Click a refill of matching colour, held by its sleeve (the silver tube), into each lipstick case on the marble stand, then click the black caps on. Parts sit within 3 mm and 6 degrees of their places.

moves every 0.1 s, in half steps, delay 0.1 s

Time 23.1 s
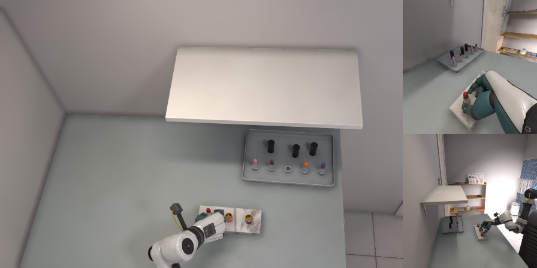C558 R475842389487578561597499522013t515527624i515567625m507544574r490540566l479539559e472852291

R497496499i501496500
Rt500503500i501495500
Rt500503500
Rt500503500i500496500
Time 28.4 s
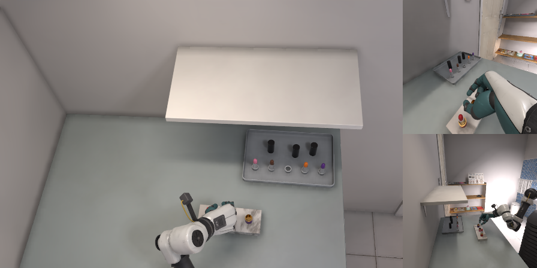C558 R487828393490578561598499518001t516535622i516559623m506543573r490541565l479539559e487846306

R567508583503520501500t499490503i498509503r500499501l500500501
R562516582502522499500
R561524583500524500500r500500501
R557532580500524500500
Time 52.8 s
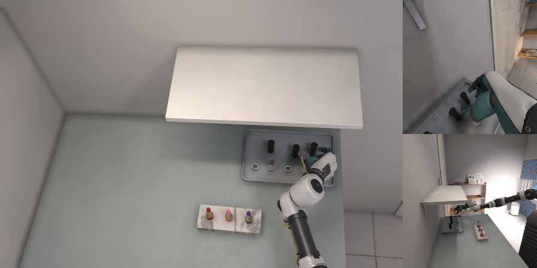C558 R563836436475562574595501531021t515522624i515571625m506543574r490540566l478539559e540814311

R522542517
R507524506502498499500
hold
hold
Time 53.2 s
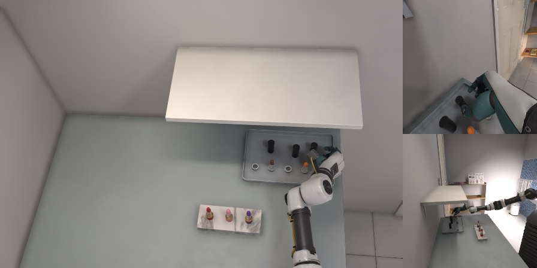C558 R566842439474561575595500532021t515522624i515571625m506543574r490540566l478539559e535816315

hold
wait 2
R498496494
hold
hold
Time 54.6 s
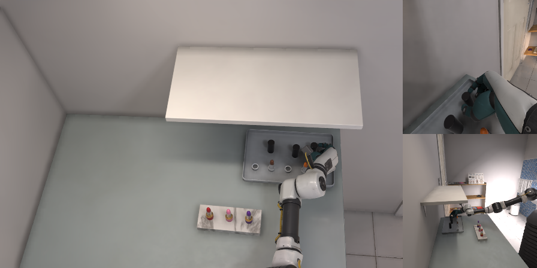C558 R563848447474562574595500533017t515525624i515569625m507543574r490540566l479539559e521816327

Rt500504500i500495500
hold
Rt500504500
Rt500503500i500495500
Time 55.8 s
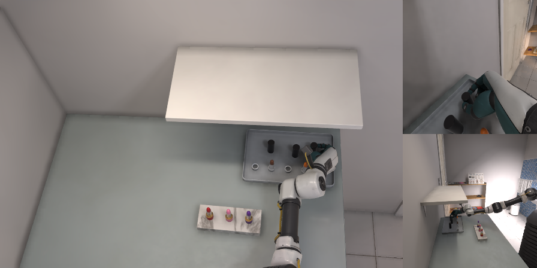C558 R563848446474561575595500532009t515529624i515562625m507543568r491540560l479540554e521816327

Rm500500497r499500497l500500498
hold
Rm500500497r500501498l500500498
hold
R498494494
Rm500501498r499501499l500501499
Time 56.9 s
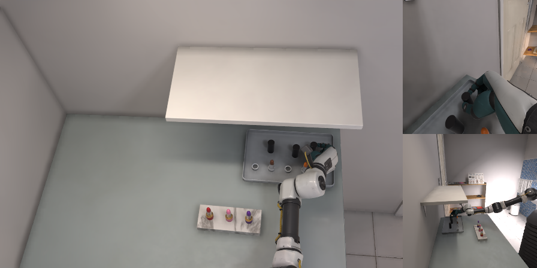C558 R563843446475561575595500532010t515529624i515562625m507545563r490542556l478541551e525816324

R460430460500506500500
R441434447500506500500
R427438435500506500500
R417446424500508500500
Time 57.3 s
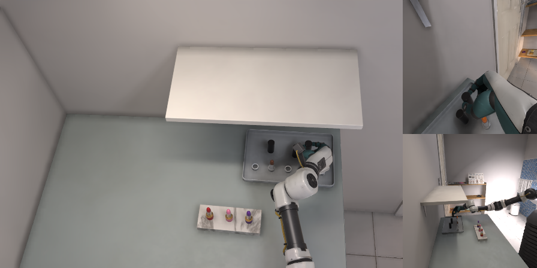C558 R553831437478562576596500528010t515529624i515562625m507545563r490543556l478542551e537817313

R412452418500508500500
R408460415500508500500
R407464413500508500500
R407470413501508502500
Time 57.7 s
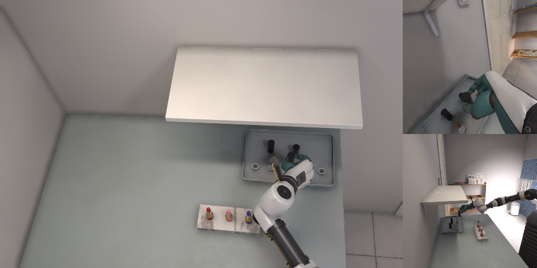C558 R536824421483561577598499522010t515529624i515562625m507545563r490543556l478542551e548809304

R410474414499506503500
R412478413498506501500
R413482411500506500500
R412490409500506500500
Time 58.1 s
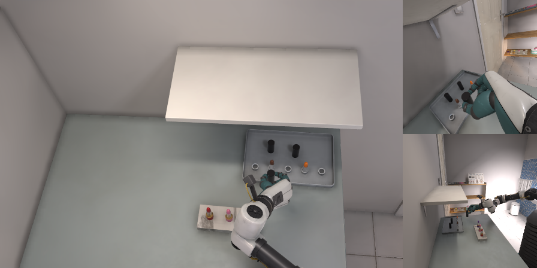C558 R519820404487561578599500517010t515529624i515562625m507545563r490543556l478542551e548812301

R417498409500506500500
R431508416
R451520434500504500500
R473522455
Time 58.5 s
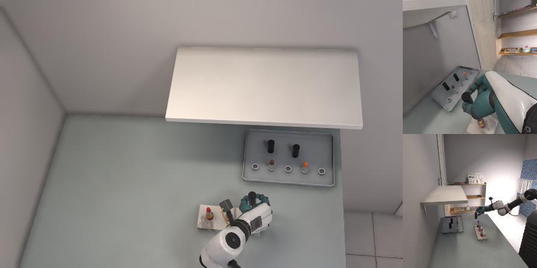C558 R507821388489561578599500514010t515529624i515562625m507545563r490543556l478542551e528838295

R489516479
hold
R497498499
hold
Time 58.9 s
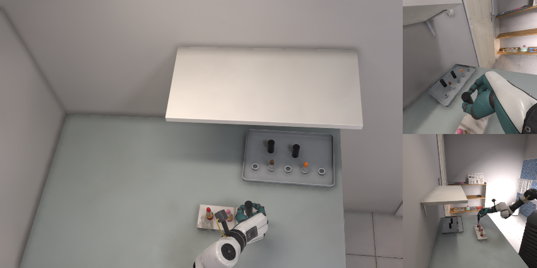C558 R505824385490562578599500514010t515529624i515562625m507545563r490543556l478542551e525841292

hold
R499498498501500502500
R499502498503500501500
R499512498503500501500
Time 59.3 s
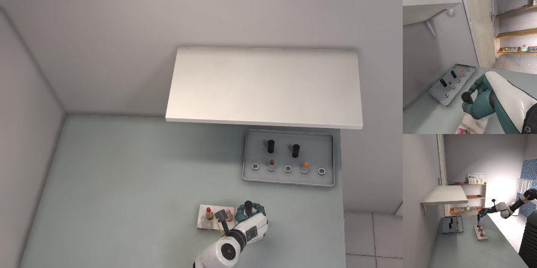C558 R506824385489561579599500514010t515529624i515562625m507545563r490543556l478542551e525841292

R497524497
R498528496
R497528497
R499524498
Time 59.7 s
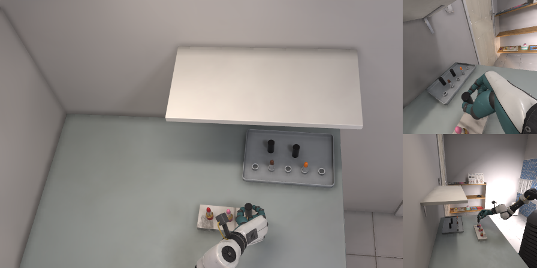C558 R505829385489561579599500514010t515529624i515562625m507545563r490543556l478542551e525842288

R497520499
R499510498
hold
hold
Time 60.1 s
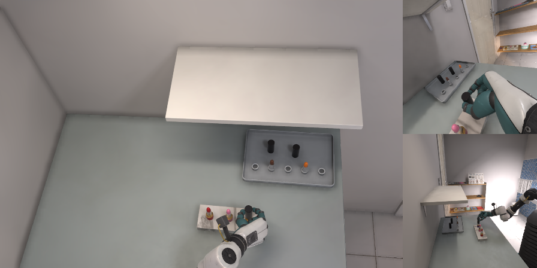C558 R506833385489561579599500514010t515529624i515562625m507545563r490543556l478542551e524843286

hold
hold
R497496499
R496498502t500512497i502490497r500501500
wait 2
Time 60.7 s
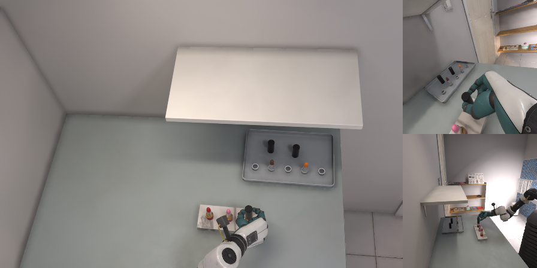C558 R505833386489561579599500514010t515529624i516562625m507545563r490543556l478542550e523844286

hold
R499500498502500504500
R499504498500500506500
R499508498
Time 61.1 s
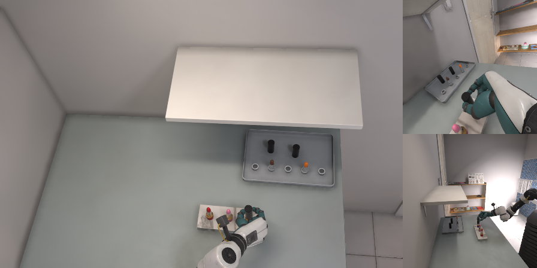C558 R505833386488560579599502513010t515529624i516562625m507545563r490543556l478542550e525843286

R498506496
R498506496
R499504498
R497504499
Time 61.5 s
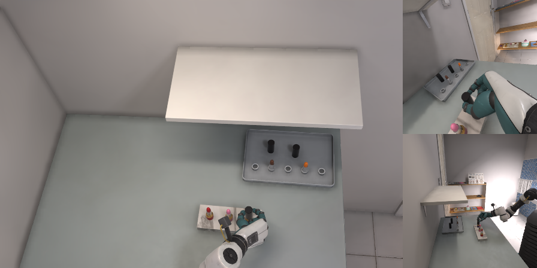C558 R505835385487560579599503514010t515529624i516562625m507545563r490543556l478542550e525843285

R497504499
R497506499
R499508498
hold
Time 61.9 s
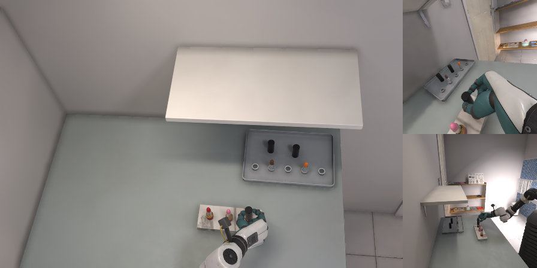C558 R505836386487560579599503514010t516529624i516563625m507545563r490543556l478542550e525844284

hold
hold
R497498499
R497490499
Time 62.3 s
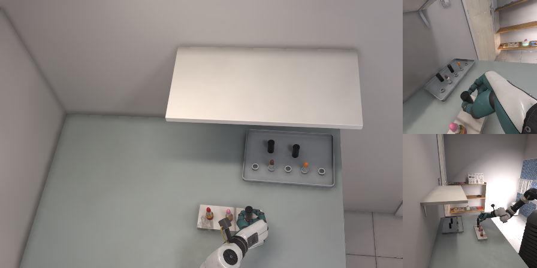C558 R506836386487560579599503513010t517530624i516563625m507545563r490543556l478542550e525843284

R497484499
R497480499
R498482496
hold
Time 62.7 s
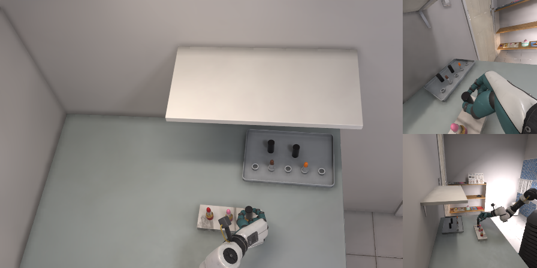C558 R505834386487560579599503514010t515530624i516563625m507545563r490543556l478542550e525843286

hold
hold
R497500499
R497504497
R497508497
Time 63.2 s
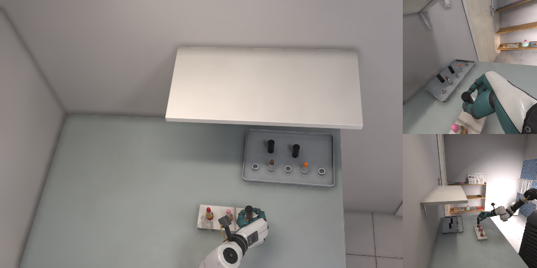C558 R506834385487560579599503514010t515530624i516563625m507545563r490543556l478542550e525843286

R497508497
R497506499t502511497
R499504498
R499506498
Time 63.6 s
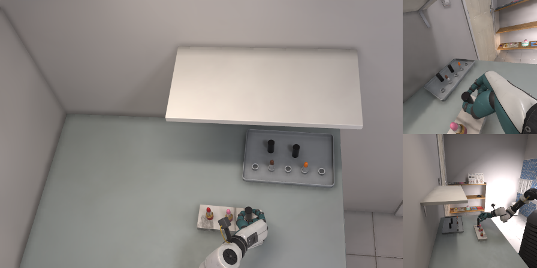C558 R505836385487560579599503514010t515530624i516563625m507545563r490543556l478542550e524844284

R499506498
hold
hold
hold
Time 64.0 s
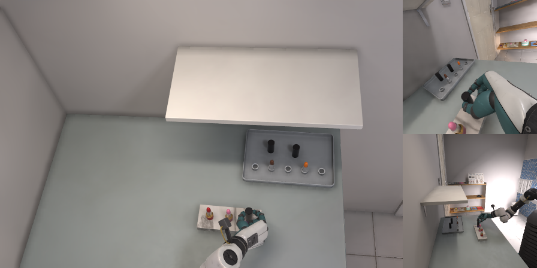C558 R505837385487560579599503514010t516529624i516563625m507545563r490543556l478542550e524844284

Rt501508498i501492498
Rt500503499i500497499
Rt500499500i500501500
Rt500497500i500503500
Rt500495500i500505500
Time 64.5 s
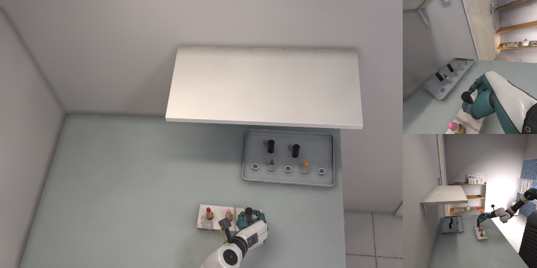C558 R505837385487560579599503514012t516528624i516564625m507545563r490543556l478542550e524844284

Rt500492500i500508500m500499505r500498503l500499503
Rt500495500i500506500m500498507r500499503
Rm500498508r500498507l501498506
Ri499501500m500500506r500500504l501499503
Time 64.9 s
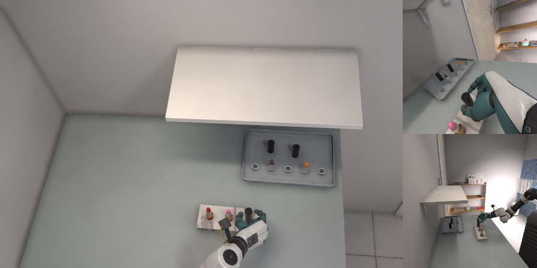C558 R505837385487560579599503514021t515521624i516572625m507543568r490542559l478541553e524844284

Rm500501504r500499503l500500502
Rm500501503r500500502l500500502
hold
Rr500500502
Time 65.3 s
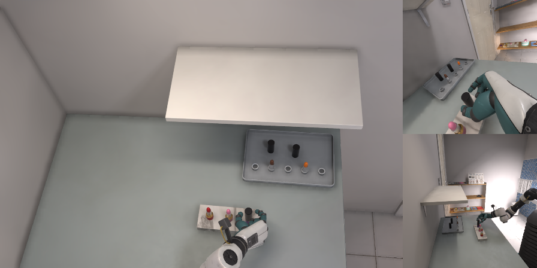C558 R505837385487560579599503514022t515521624i515572625m507543574r490541564l478540557e524844284

R497488497r500500502l500500502
R497478497501500497500t499505500i500494500r500499502l501500502
R497466499
R497462499501500497500t500504500i500494500
R488468498501500497500t500504500
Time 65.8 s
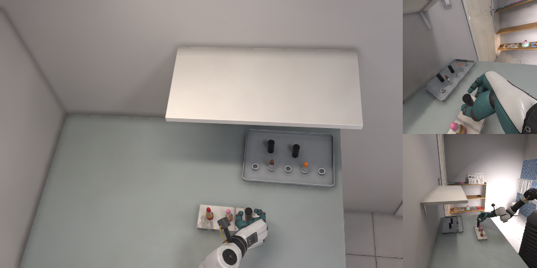C558 R505833385488560579599502514016t515525624i515568626m507543574r490540566l479539559e525843286

R479480496t501503499i501495499
R474492496501500497500t500502500i500499500
R477500497t500502499i500496499
R486506497t500500501i500501500
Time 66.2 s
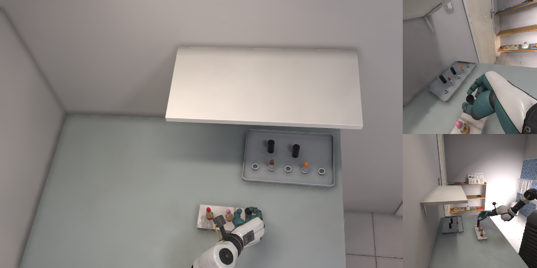C558 R502830385489560579599500514011t515528624i515564625m507543574r490540566l479539559e515848287

R493510499i500501500
R499514498
R499516498
R499522498
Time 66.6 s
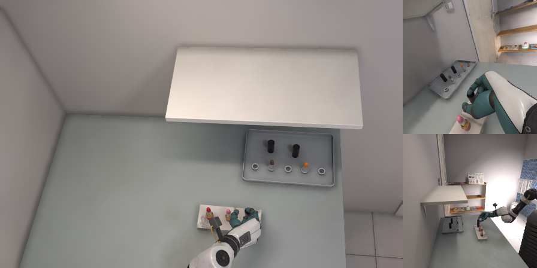C558 R501832385489559580599500514011t515528625i516563625m507543574r490540566l479539559e514849285

R499528498i498503501
R498530501i498504501
R498530501
R499530503i497504501
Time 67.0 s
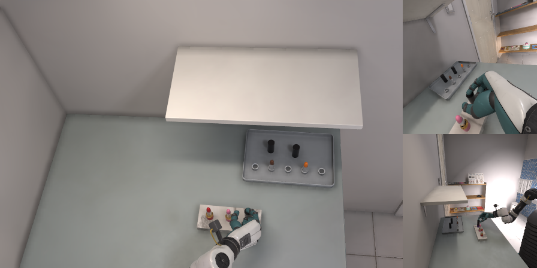C558 R501833384490557581599499514010t515528625i518563625m507543574r490540566l479539559e514849284

R499530503i496505502
hold
hold
Ri495507501
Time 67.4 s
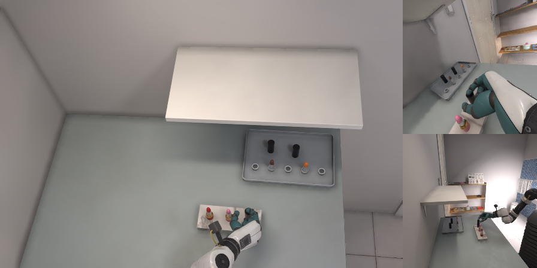C558 R501833384490557582599498514010t515528625i518563626m507543574r490540566l479539559e514849283

R497524503i494507501
R497514503
R497502503i494508501
R499490503i493507500
R500480494
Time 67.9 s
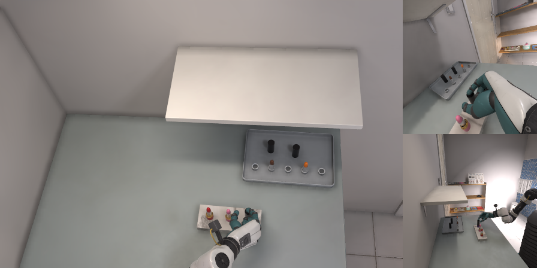C558 R501832385489558580599499514011t515528625i515564626m507543574r490540566l479539559e514849285

R500470480
R501470476i499499499
R499480483i501495499
hold
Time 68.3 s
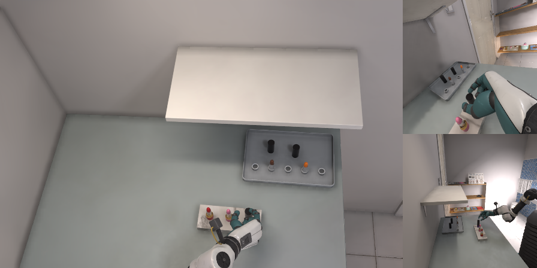C558 R501828382489560579599500514014t515528625i514569626m507543574r490540566l479539559e516848286

hold
hold
Ri500499500
R500498500t500494500i500505500
R511500517
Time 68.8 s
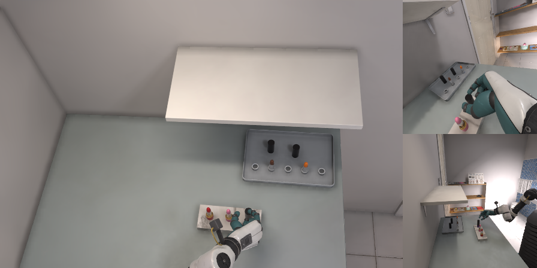C558 R501828382489560579599500514012t515528625i515566626m507543574r490540566l479539559e516847287

R527504539i500505500
R542504569499496498500
R553506591499490498500
R560504603500486500500
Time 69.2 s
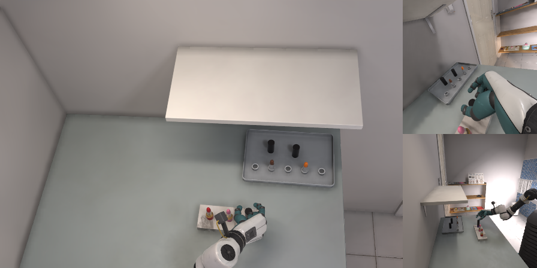C558 R507829392488560579599500515020t515522625i515571626m507543574r490540566l479539559e529837293

R565504603500482500500
R568504602500476500500
R574504599499472498500
R581508596497466499500
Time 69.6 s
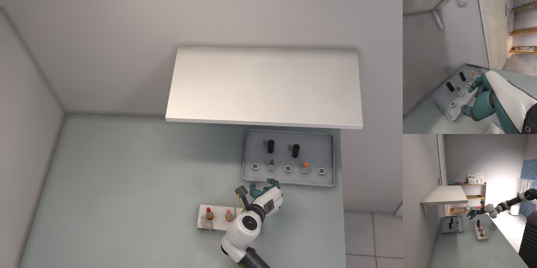C558 R520831412478560576596500528020t515522625i515571626m507543574r490540566l479539559e544819300

R585508590498464501500
R584510578500464500500
R581510564500466500500
R571514551502468499500
